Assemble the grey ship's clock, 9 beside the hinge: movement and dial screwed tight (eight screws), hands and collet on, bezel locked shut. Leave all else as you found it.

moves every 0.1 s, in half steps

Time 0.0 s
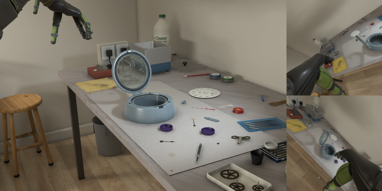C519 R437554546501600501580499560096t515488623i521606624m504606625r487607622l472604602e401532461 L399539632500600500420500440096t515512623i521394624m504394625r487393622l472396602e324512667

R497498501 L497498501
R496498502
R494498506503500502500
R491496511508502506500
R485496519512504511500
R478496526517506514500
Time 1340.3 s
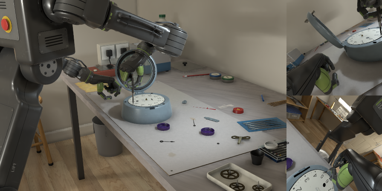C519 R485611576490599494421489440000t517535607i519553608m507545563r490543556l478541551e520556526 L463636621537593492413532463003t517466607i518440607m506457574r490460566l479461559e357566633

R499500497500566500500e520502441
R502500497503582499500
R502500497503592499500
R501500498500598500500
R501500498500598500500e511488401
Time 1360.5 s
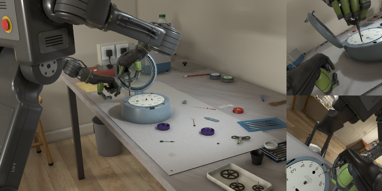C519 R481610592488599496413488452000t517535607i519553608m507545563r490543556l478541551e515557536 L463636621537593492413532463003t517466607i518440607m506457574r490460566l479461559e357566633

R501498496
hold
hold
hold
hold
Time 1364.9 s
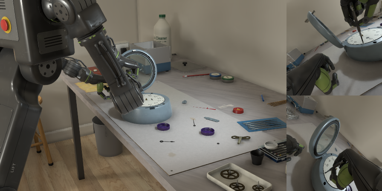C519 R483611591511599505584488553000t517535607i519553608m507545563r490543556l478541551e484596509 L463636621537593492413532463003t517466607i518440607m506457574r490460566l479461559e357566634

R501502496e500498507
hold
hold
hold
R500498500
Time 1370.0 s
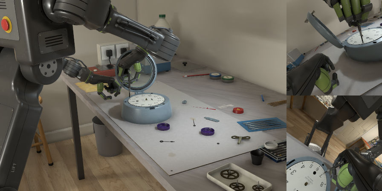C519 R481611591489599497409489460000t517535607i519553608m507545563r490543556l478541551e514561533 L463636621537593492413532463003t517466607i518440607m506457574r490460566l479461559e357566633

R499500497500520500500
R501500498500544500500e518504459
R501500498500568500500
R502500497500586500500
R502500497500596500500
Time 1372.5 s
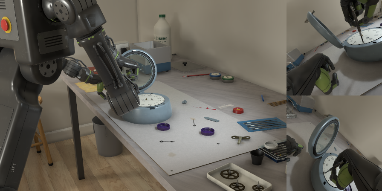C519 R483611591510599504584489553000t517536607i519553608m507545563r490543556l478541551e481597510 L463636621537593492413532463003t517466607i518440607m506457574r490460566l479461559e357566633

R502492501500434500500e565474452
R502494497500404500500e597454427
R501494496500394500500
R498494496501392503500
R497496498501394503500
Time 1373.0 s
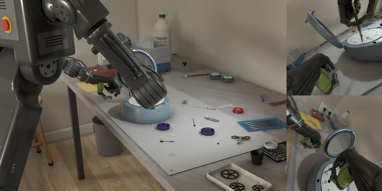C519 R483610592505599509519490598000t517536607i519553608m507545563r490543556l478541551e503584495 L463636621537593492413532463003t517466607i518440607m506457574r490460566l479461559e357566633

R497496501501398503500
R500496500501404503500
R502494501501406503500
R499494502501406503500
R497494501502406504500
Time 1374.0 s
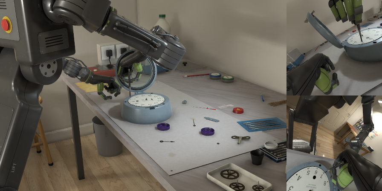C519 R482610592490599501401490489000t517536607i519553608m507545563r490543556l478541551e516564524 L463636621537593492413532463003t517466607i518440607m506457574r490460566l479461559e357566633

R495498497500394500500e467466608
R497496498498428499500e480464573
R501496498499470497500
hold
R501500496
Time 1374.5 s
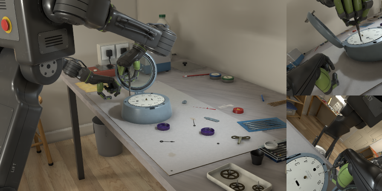C519 R481610592491599496420490441000t517536607i519553608m507545563r490543556l478541551e512559539 L463636621537593492413532463003t517466607i518440607m506457574r490460566l479461559e357566634

hold
hold
hold
hold
hold
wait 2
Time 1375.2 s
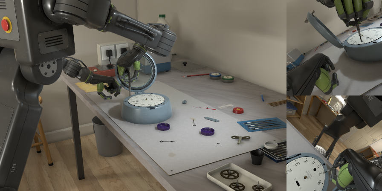C519 R481610592491599496420490441000t517536607i519553608m507545563r490543556l478541551e512559539 L463636621537593492413532463003t517466607i518440607m506457574r490460566l479461559e357566633

hold
R497500493500508500500
R498502489500512500500
R499502490500510500500
hold
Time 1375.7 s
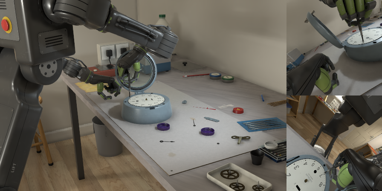C519 R481611590491599496416490446000t517536607i519553608m507545563r490543556l478541551e513560536 L463636621537593492413532463003t517466607i518440607m506457574r490460566l479461559e357566634

R498498499
hold
hold
hold
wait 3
R499500497
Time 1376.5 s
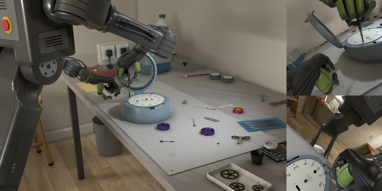C519 R481611591491599496416490446000t517536607i519553608m507545563r490543556l478541551e513560536 L463636621537593492413532463003t517466607i518440607m506457574r490460566l479461559e357566634

R498502499
R498502499500508500500
R500500500500522500500
R501500498500548500500
R501500498500572500500
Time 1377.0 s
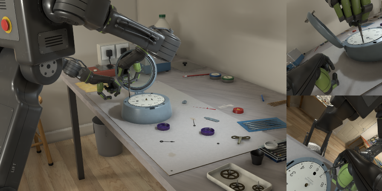C519 R481611591490600498405490469000t517536607i519553608m507545563r490543556l478541551e514561532 L463636621537593492413532463003t517466607i518440607m506457574r490460566l479461559e357566634

R502500497500590500500e529514409
R501500498500602500500
R503500499503606499500
R503500499503604499500
R501502498500602500500
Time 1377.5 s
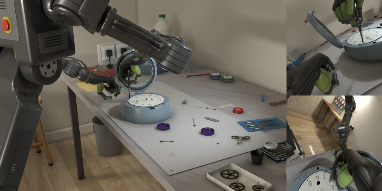C519 R482611592494600507419491558000t517536607i519553608m507545563r490543556l478541551e520564506 L463636621537593492413532463003t517466607i518440607m506457574r490460566l479461559e357566633

R498502499500598500500e486526428
R498502499501594498500e462554441
R498502499501594498500
R498502499501596498500
R500502500501600498500e428578500
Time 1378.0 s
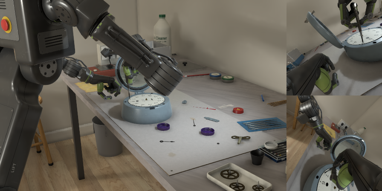C519 R482611592502599510494490599000t517536607i519553608m507545563r490543556l478541551e512576493 L463636621537593492413532463003t517466607i518440607m506457574r490460566l479461559e357566633

R501502498501604498500
R501502498501608498500
R501502498499608497500
R498502499499608497500
R497502498499584497500e420532569
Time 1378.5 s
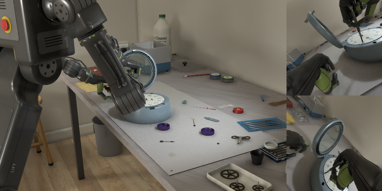C519 R483611592509599506579489561000t517536606i519553608m507545563r490543556l478541551e485596505 L463636621537593492413532463003t517466607i518440607m506457574r490460566l479461559e357566633

R497502498498542499500
R501502496498512499500
hold
hold
hold
hold
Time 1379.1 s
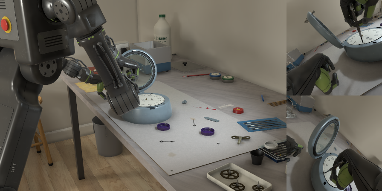C519 R483611591510599504585489552000t517536606i519553608m507545563r490543556l478541551e481597510 L463636621537593492413532463003t517466607i518440607m506457574r490460566l479461559e357566633

R498502499
hold
R499500497
R499496497500500500500
R501492498503490499500
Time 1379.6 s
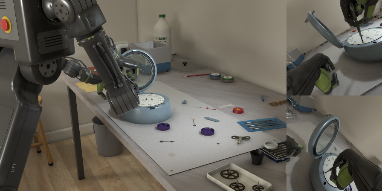C519 R483611591510599504585489552000t517536607i519553608m507545563r490543556l478541551e481597510 L463636621537593492413532463003t517466607i518440607m506457574r490460566l479461559e357566633

R501490498503450499500
R502494497502412501500
R501496496501394503500e607442422
R499496497501392503500
R498496499500392500500
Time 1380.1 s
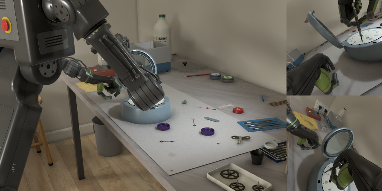C519 R483610592504599510526490596000t517536607i519553608m507545563r490543556l478541551e502586495 L463636621537593492413532463003t517466607i518440607m506457574r490460566l479461559e357566634

R498496499502396501500
R500494500501404503500
R502494501501410503500
R499496502501408503500
R499496502501408503500
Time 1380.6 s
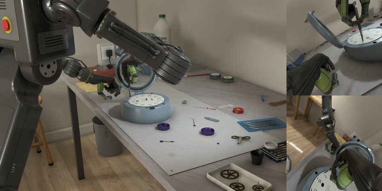C519 R483610592495600508441491580000t517536607i519553608m507545563r490543556l478541551e518568497 L463636621537593492413532463003t517466607i518440607m506457574r490460566l479461559e357566634

R496494502502404501500
R494496501502398501500
R496498499501394503500
R496498499499392502500
R496498499500390500500
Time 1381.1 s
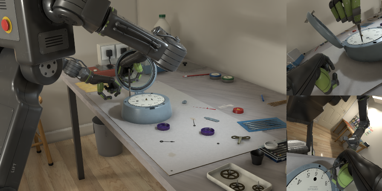C519 R482610592489599501401489499000t517536607i519553608m507545563r490543556l478541551e517565522 L463636621537593492413532463003t517466607i518440607m506457574r490460566l479461559e357566634

R497498498501392498500
R498498496499410497500e473460590
R499498497498450499500
hold
hold
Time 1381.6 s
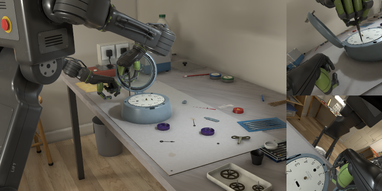C519 R481610592490599494420489441000t517536607i519553608m507545563r490543556l478541551e511559540 L463636621537593492413532463003t517466607i518440607m506457574r490460566l479461559e357566633

R499498497499500497500
hold
hold
hold
hold
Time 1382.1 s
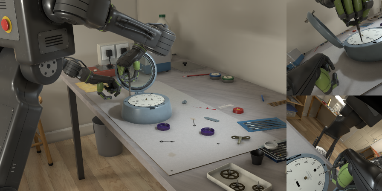C519 R481610592492599493420489441000t517536607i519553608m507545563r490543556l478541551e511559540 L463636621537593492413532463003t517466607i518440607m506457574r490460566l479461559e357566633

hold
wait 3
R499502494500508500500
R497504493502514501500
R497502493502510501500
hold
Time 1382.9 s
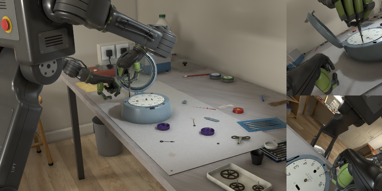C519 R481611591491599495417489446000t517536607i519553608m507545563r490543556l478541551e512560537 L463636621537593492413532463003t517466607i518440607m506457574r490460566l479461559e357566633

R499498497
hold
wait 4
R499500497
R499502497500502500500
R498502499500510500500
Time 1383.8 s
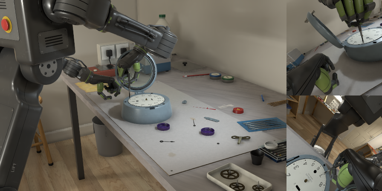C519 R481611591491599495416489447000t517536607i519553608m507545563r490543556l478541551e512560537 L463636621537593492413532463003t517466607i518440607m506457574r490460566l479461559e357566633

R498500499500522500500
R501500498500546500500
R504500498500572500500
R503500499500592500500t503513493e532514408
R501500498500602500500
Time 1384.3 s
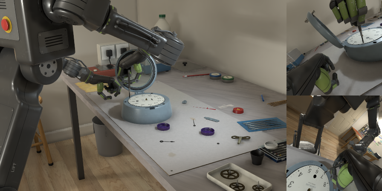C519 R481611592490599500401490495000t517536607i519553608m507545563r490543556l478541551e517563523 L463636621537593492413532463003t517466607i518440607m506457574r490460566l479461559e357566633

R501500498500606500500
R503500499501606498500
R503502499501602498500
R499502497502596501500e486526423
R499502497502592501500e465550438
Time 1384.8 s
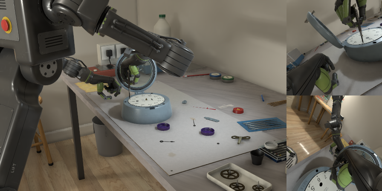C519 R482611592494600508438490578000t517535607i519553608m507545563r490543556l478541551e520566498 L463636621537593492413532463003t517466607i518440607m506457574r490460566l479461559e357566634

R499502497501590498500
R498502499501590498500e449560476
R498502499501596498500
R501502498501602498500
R501502498501604498500
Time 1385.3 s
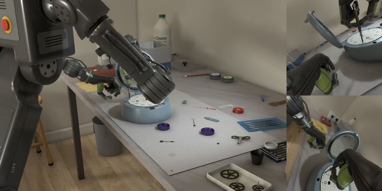C519 R483611592503599511520489597000t517535606i519553608m507545563r490543556l478541551e504584493 L463636621537593492413532463003t517466607i518440607m506457574r490460566l479461559e357566633

R499502497501606498500
R498502499499606497500
R497502498498590499500
R497502498498550499500
hold
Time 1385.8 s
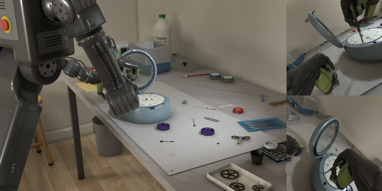C519 R483611591509599506584489553000t517535606i519553608m507545563r490543556l478541551e480597508 L463636621537593492413532463003t517466607i518440607m506457574r490460566l479461559e357566633

hold
R501502496
hold
R498500499
R500496500e507496504
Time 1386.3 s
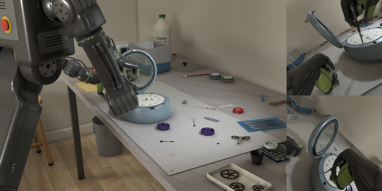C519 R483611591510599506584489552000t517535607i519553608m507545563r490543556l478541551e480597509 L463636621537593492413532463003t517466607i518440607m506457574r490460566l479461559e357566633

R500492500501480498500e528490487
R501492498501438498500e564476451
R502494497500406500500e595456426
R502494497501394503500
R499494497501394503500
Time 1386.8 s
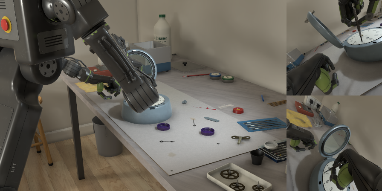C519 R483610592506599510540489591000t517535607i519553608m507545563r490543556l478541551e498589497 L463636621537593492413532463003t517466607i518440607m506457574r490460566l479461559e357566633

R498496499502396501500
R497496501501400503500
R499494502501406503500
R499494502501410503500
R499496502502410501500
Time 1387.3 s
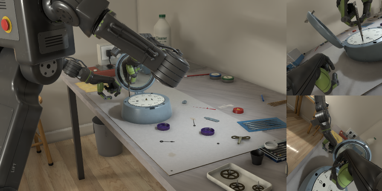C519 R482610592496600509453490588000t517535607i519553608m507545563r490543556l478541551e517569495 L463636621537593492413532463003t517466607i518440607m506457574r490460566l479461559e357566633

R499496502503408502500e511486560
R497496501501402503500
R494496501501396503500
R494496501500392500500
R496498499500392500500
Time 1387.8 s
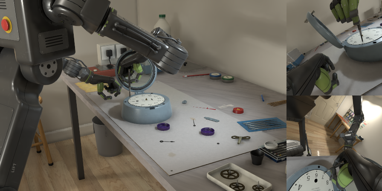C519 R482610592489599502402489514000t517535607i519553608m507545563r490543556l478541551e517566517 L463636621537593492413531463003t517466607i518440607m506457574r490460566l479461559e357566633

R497496498500394500500
R497498498500392500500e466464612
R497498498498416499500e476458587
R499496497499458497500
hold
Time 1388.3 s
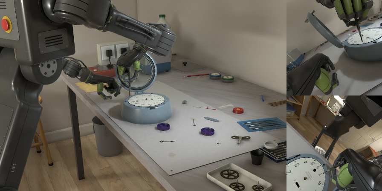C519 R481610592491599494420489441000t517535607i519553608m507545563r490543556l478541551e512559540 L463636621537593492413532463003t517466607i518440607m506457574r490460566l479461559e357566633

hold
R499500497498500499500
hold
hold
hold
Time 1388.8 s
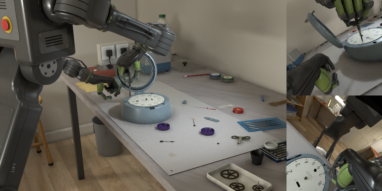C519 R482610591491599493420489440000t517535607i519553608m507545563r490543556l478541551e511559540 L463636621537593492413532463003t517466607i518440607m506457574r490460566l479461559e357566633

hold
hold
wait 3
R499500497502504501500
R498504496502508501500
hold
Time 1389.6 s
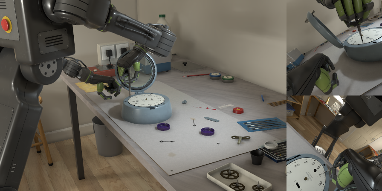C519 R481611591491599494418489443000t517535607i519553608m507545563r490543556l478541551e512559539 L463636621537593492413532463003t517466607i518440607m506457574r490460566l479461559e357566633

hold
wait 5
R498500496
R498502496500502500500
R499502497500510500500
R501500498500522500500
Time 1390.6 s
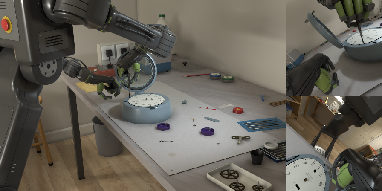C519 R481611591490599494417489446000t517535607i519553608m507545563r490543556l478541551e512560538 L463636621537593492413532463003t517466607i518440607m506457574r490460566l479461559e357566633

R501500498500546500500
R501500498500572500500
R504500498500592500500e532516408
R504500498500602500500
R504500498500608500500
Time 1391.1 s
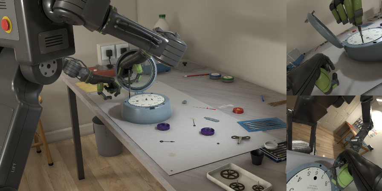C519 R482611592489599501401489511000t517535607i519553608m507545563r490543556l478541551e519563519 L463636621537593492413532463003t517466607i518440607m506457574r490460566l479461559e357566633

R504500498500606500500
R504502498501600498500
R501502498501594498500e498510424
R498502496502592501500e474540435
R498502496502590501500e457558450
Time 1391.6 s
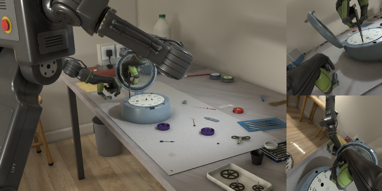C519 R483611592495599509449489585000t517535607i519553608m507545563r490543556l478541551e518568495 L463636621537593492413532463003t517466607i518440607m506457574r490460566l479461559e357566633

R498502496501590498500
R498502499499594497500
R498502499501598498500
R499502497501604498500
R499502497499608497500
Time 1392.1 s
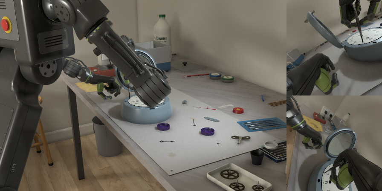C519 R483611591504599511534488593000t517535606i519553608m507545563r490543556l478541551e501587494 L463636621537593492413532463003t517466607i518440607m506457574r490460566l479461559e357566633

R499502497499608497500
R497502498499598497500
R495502497498560499500
R497502498498522499500
R501502496
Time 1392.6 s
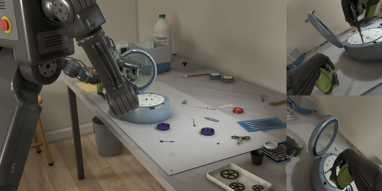C519 R483611591510599507584488552000t517535606i519553608m507545563r490543556l478541551e480597508 L463636621537593492413532463003t517466607i518440607m506457574r490460566l479461559e357566633

hold
hold
R500498500497500498500
R501492503496492499500
R501492503497454501500e548482474
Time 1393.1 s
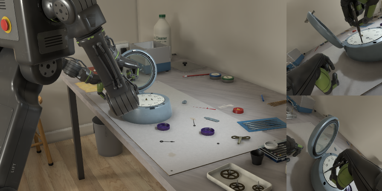C519 R483611591510599505583489554000t517535607i519553608m507545563r490543556l478541551e481597509 L463636621537593492413532463003t517466607i518440607m506457574r490460566l479461559e357566633

R501492498498414499500e587464438
R501494496500396500500e603444425
R499496497502394501500
R498496499501392503500
R498496499501396503500
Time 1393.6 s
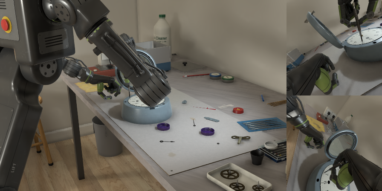C519 R483610592504599510509490599000t517535607i519553608m507545563r490543556l478541551e506582494 L463636621537593492413532463003t517466607i518440607m506457574r490460566l479461559e357566633

R500494500501402503500
R500496500502408501500
R500496500502410501500
R499496502501408503500e517478554
R497496501501404503500
